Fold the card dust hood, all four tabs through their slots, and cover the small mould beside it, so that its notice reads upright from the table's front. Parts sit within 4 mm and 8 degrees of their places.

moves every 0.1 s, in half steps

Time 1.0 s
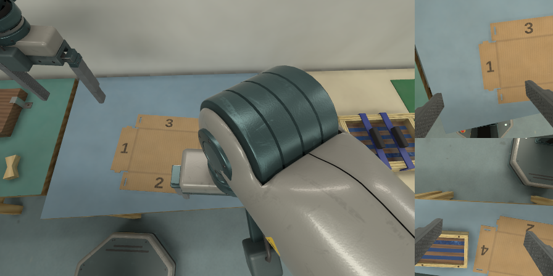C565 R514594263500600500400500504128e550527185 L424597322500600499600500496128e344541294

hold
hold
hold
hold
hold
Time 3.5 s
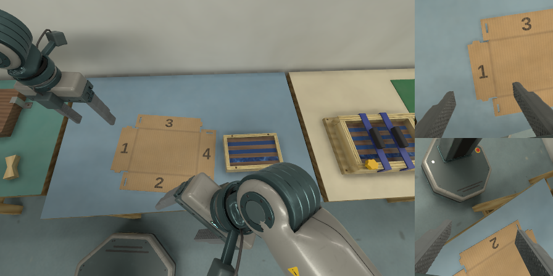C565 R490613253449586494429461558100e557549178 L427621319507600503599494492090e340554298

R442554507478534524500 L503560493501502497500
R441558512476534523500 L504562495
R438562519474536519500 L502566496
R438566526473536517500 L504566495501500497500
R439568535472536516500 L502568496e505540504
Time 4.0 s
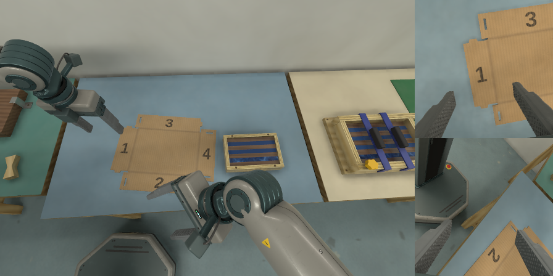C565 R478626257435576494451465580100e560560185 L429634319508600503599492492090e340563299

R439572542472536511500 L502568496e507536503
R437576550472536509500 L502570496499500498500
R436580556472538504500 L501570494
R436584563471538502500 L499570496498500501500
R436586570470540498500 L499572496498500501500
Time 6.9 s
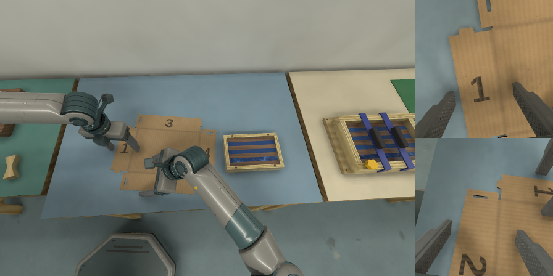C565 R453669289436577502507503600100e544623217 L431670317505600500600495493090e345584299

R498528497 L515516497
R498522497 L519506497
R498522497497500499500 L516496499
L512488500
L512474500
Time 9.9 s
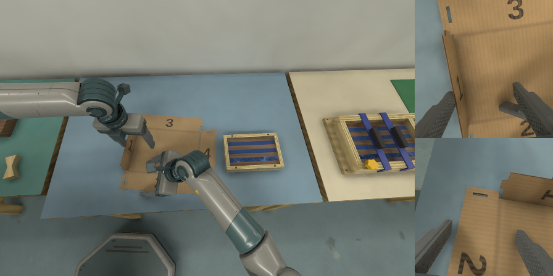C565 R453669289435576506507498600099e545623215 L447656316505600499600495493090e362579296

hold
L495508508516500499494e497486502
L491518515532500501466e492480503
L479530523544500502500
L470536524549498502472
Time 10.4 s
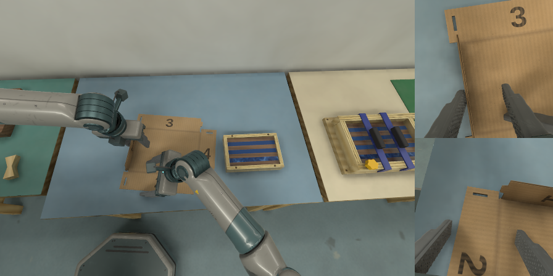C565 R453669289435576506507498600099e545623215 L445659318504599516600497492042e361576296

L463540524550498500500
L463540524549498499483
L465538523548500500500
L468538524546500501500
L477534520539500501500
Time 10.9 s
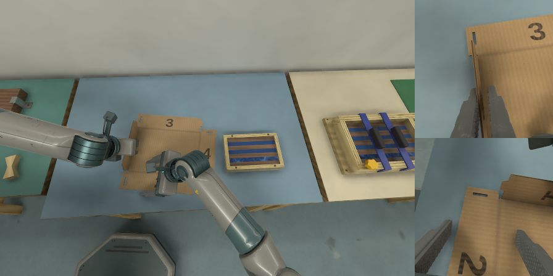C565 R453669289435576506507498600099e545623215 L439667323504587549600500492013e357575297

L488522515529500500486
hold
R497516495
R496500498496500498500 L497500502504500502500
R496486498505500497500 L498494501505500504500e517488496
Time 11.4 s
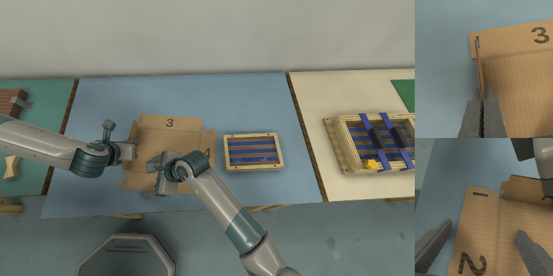C565 R453669289435576506507498600100e545623215 L438668324504583556600501492002e358577297

R496482501515500497500 L498486501505500508500e524480496
R496480505522502497500 L498478501505500511500e527480494
R499486510518502498500 L498478497
R499486517
R499484517
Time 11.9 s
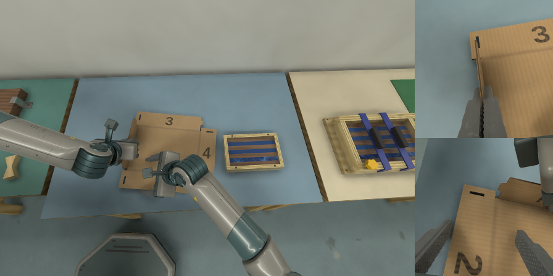C565 R453666292437576515508487599100e546622213 L438665325499582557600506492002e361574296

R500478514
R500466512
R502458513 L500500493500500500500
R502450518
R503448527
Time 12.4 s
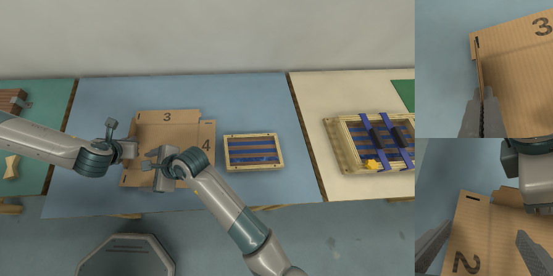C565 R454660294437576514507488599102e546620216 L438664326498582558600506495002e362574296

R502448539
R504450550
R502456558 L503500486
R503462563506502501507
R502476554
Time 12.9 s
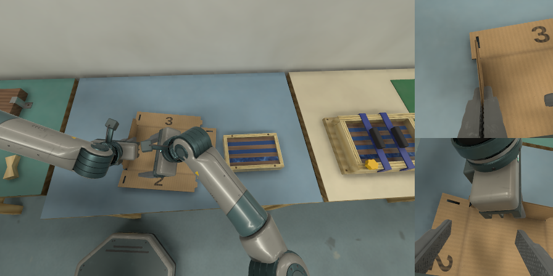C565 R455652303436576514507488599100e544619224 L438665325499582557600506493002e362574296

R501484542
R501492531
R500496522
hold
R497496507
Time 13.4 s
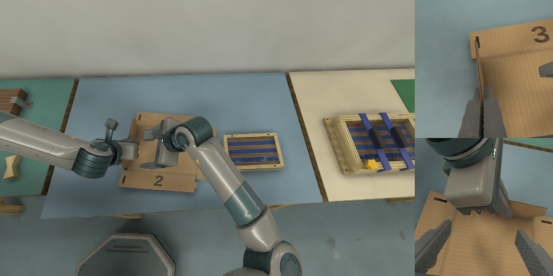C565 R456651309436576514507488599100e541620229 L438665325499582557600506493002e362574296

hold
hold
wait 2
R499490491
R498482487
R500474481
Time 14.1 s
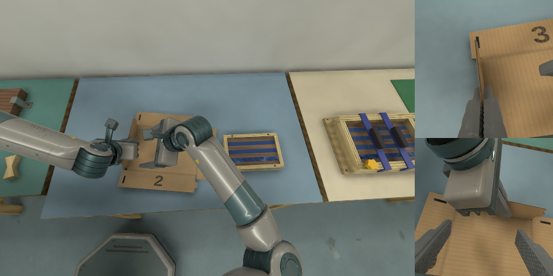C565 R456650309436576514508488599100e542619229 L438665325499582557600506493002e362574296

R498472475
R497480452
R493494428
R492510414
R491524417
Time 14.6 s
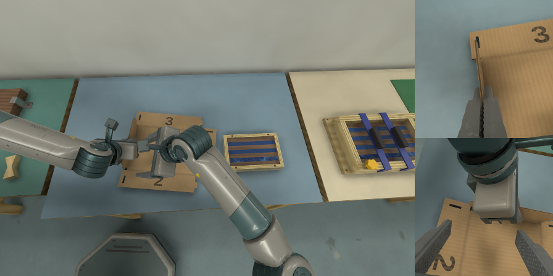C565 R455647299437576515508487599100e546616222 L438665325499582557600506493002e362574296

R491536432
R492548448
R493562464
R493570478500500500500
R493568490
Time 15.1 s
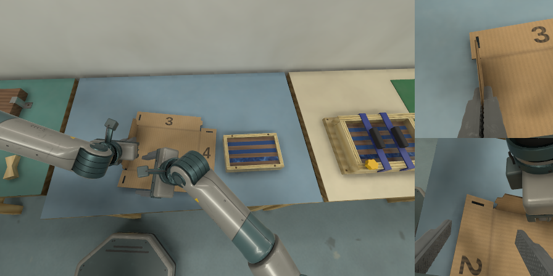C565 R454657289436576515508487599100e549617213 L438665325499582557600506493002e362574296

R493560497
R495546503
R497532509
R500514519
R501500523
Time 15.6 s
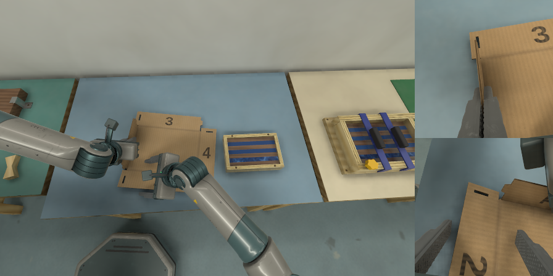C565 R453667290436576515508487599100e547622212 L438665325499582557600506493002e362574296

R501486521
R499476513
R501466509
R500458512
R502452518
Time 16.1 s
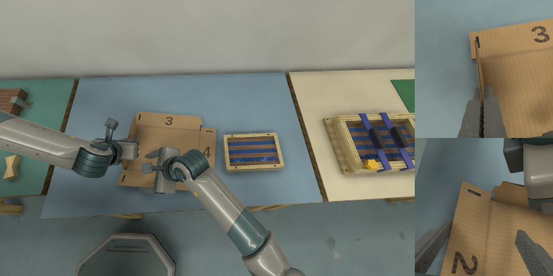C565 R454663293437576515508487599101e546621215 L438665325499582557600506493002e362574296

R502448525
R502448537
R503450546 L499500496
R504456550
R503464553
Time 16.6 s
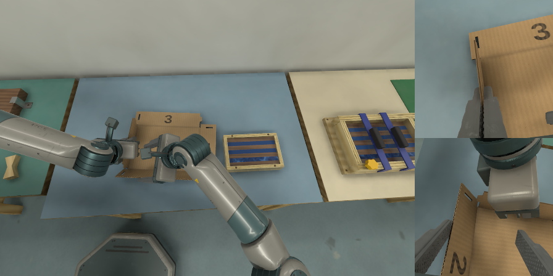C565 R455654300437576514507488599101e545619222 L438665325498582557600506494002e362574296

R504474550
R502482544
R500488533
R501490528
R500492522
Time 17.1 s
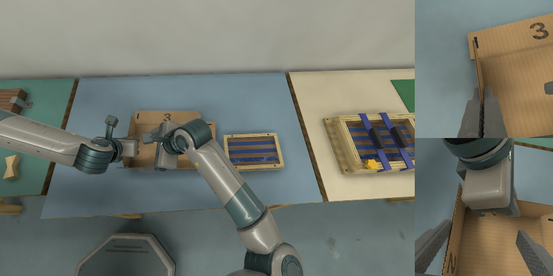C565 R455651307437576513506489599103e542620228 L437665326498583556600506496003e361574296

R499494520
hold
R499496513
hold
hold
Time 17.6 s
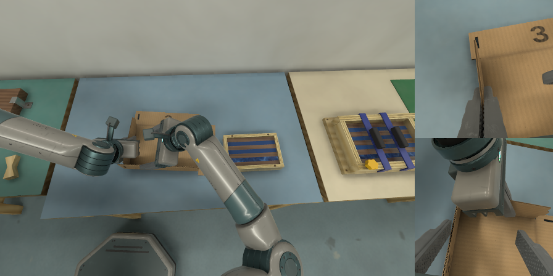C565 R456651309436576513506489599101e541620230 L438665325498582557600506495002e362574296

hold
hold
R498494489
R500488478
R511474473
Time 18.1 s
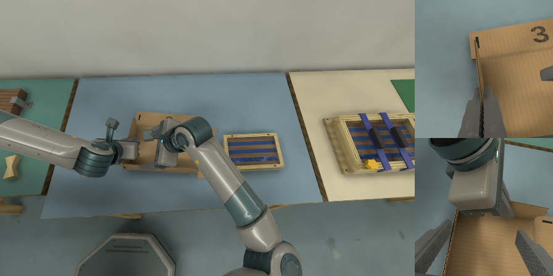C565 R455650308436576514508488599100e542620228 L438665325499582557600506493002e362574296

R525462484
R529466526497500499500
R525476575491500501500
R517490606488498500500
R512498614487500502500
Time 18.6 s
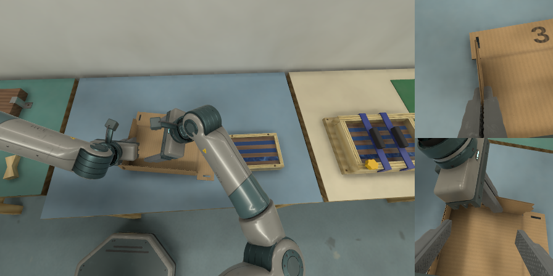C565 R461645315436576512508491599100e540617234 L438665325499582557600506493002e362574296

R507504605488500500500
R505510595488500500500
R501516585487500499500
R498522578487500499500
R493528569489500498500
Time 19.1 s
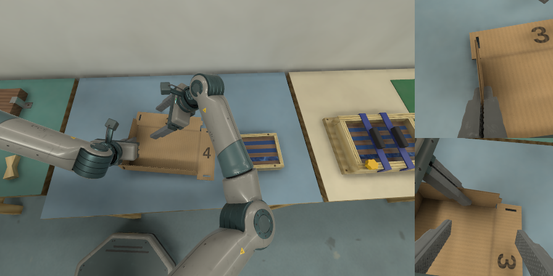C565 R462647335435576504507501600100e527617252 L438665325499582557600506493002e362574296

R489534560489500498500
R485542546489500498500
R481548536487500499500
R477554527488500500500
R476556518488500500500
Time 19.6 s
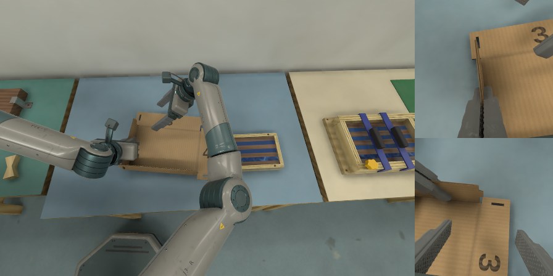C565 R460656345435576496506510599100e516616264 L438665325499582557600506493002e362574296

R481554508
R487548499
R493538490
R495528484
R497514478
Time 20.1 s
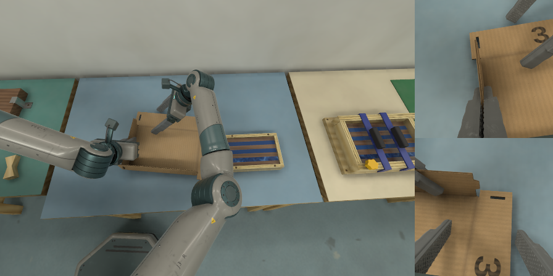C565 R457666346435575494506513599100e512619265 L438665325499582557600506493002e362574296

R497500473
R497486478
R497476481
R496464483
R496456479
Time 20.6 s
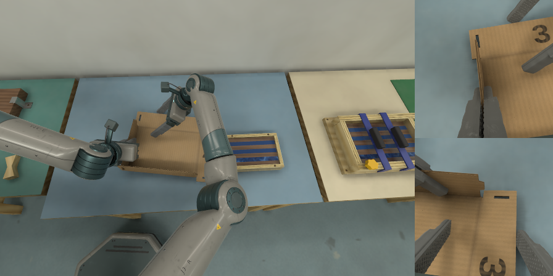C565 R458664343435576495507512599102e516620262 L438665324500582557599506492002e362573296

R496450472
R496448464
R495450456
R493454449
R494460444
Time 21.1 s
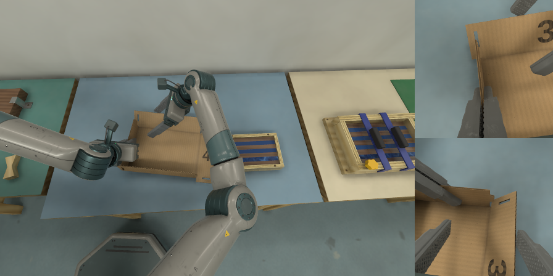C565 R458655337435576496507512599102e521618258 L438665324500582557599506491002e362573296

R492468441
R494478444
R493486449
R495492460
R496494472
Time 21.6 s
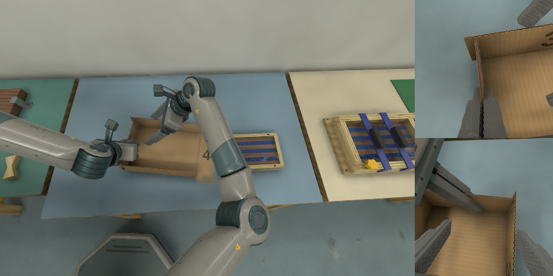C565 R457651328435576495507512599101e527618252 L438665324500582557599506492002e362573296

R497496481
R495496484
hold
R495498489
hold
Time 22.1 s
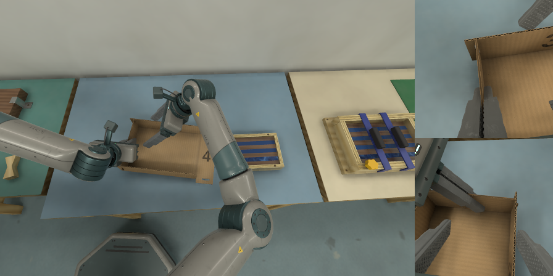C565 R457651326435576496507512599102e528618251 L438665324501582558599506490002e361573296

hold
R495494503
R498488516496500501500
R510474520493512497500
R531462515490528492500
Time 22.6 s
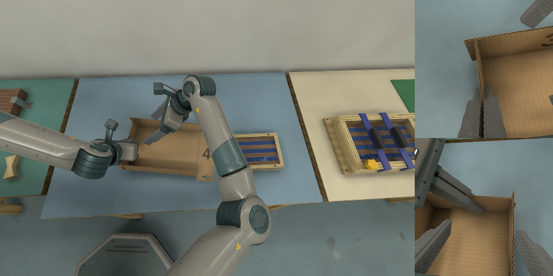C565 R458649329435576496510514598100e527617253 L438665325499582557600506492002e362573296

R558458501488540489500
R576464484487546487500
R585472473485546488500
R586480470485548488500 L496498498501500497500
R582486473486548490500 L494498499
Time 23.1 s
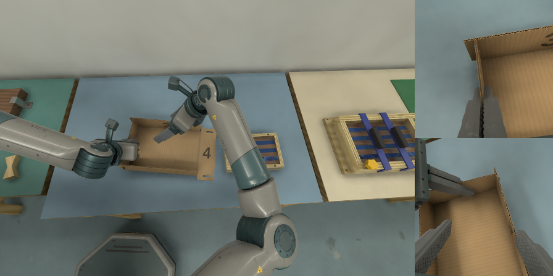C565 R474643326443582508542521588100e537611244 L438665325499582557600506493002e362574296

R579492475487546487500 L493498500499500496500
R573496476487546487500e537482450 L493498500499500496500
R568502477487546487500 L493498500501500494500
R565510479487546487500 L494498499501500494500
R562516481487546487500 L494498499501500494500
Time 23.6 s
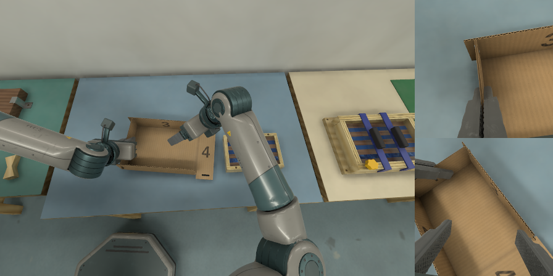C565 R489643321454587517570524567100e545606232 L437665325502582558600503493002e359574297

R556522483487546487500 L493498497499500496500
R551526483487548487500 L493498497499500496500
R545532485487548487500
R542538487485546488500
R537546488485546488500
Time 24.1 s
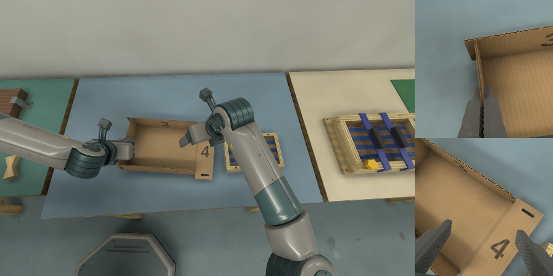C565 R499650318468592521590522538100e549604226 L436665325504582557600501493002e357574297

R534552490487546487500
R528556491487548487500
R522560493487546487500
R513558494487546487500
R507552496488544489500
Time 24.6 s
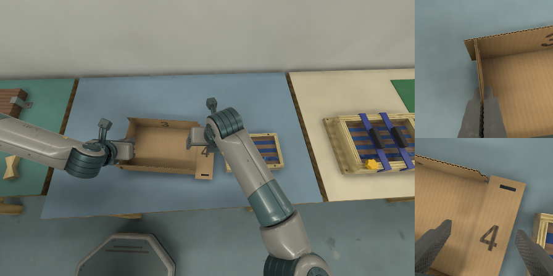C565 R504662317483597520599517504100e548607225 L436665325503582557600501493002e357574297

R496542498492532491500
R487528499
R478514500
R473500499
R477488498
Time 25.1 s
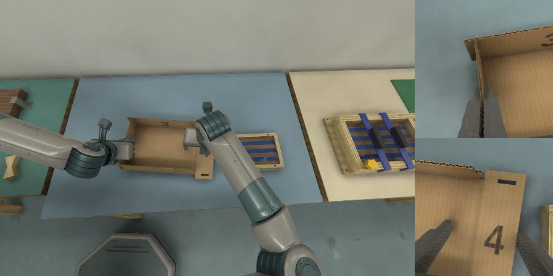C565 R502667317488598519599513493101e546610228 L436665325503582557600501493002e357574297

R483474499
R483464499
R480456499
R473450499
R466448499
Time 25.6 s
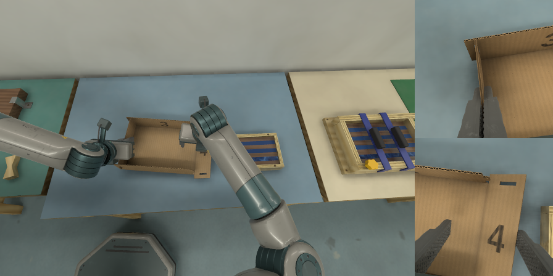C565 R499660317489598518599513493101e546609230 L436665325503582558600501493002e357574297

R457448500
R451454501
R446460502
R443468501
R448476501
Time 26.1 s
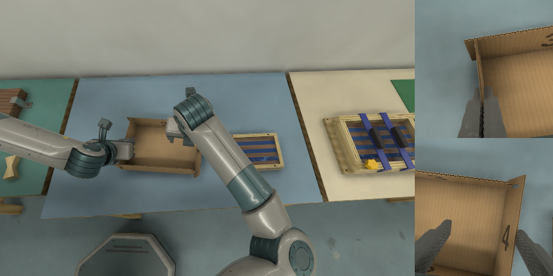C565 R490652318489598519599513493101e543608236 L436665325503582557600501493002e357574297

R452484500 L501496497
R464490500
R474494500
R483496499
R484496498
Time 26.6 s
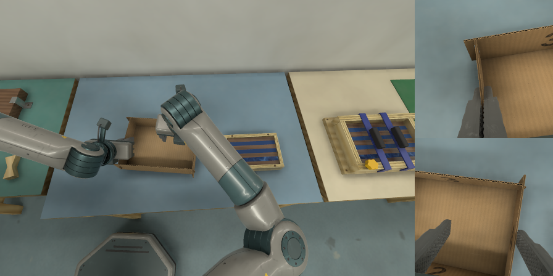C565 R485651318489598518599512493102e540609240 L436665325503582557600501493002e356574297

hold
hold
hold
R503492498
R515484497
R522468497
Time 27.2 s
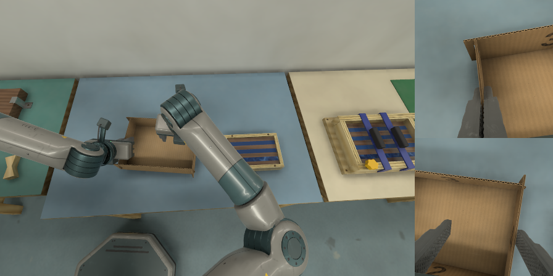C565 R485650318489598518599513493100e541608240 L436665325504582557600500493002e357574297

R527450497
R533430495 L499490498
R537420495500500500460 L496482498
R546424497504498499460 L496470498
R551436498510494501460 L496464498499500498500
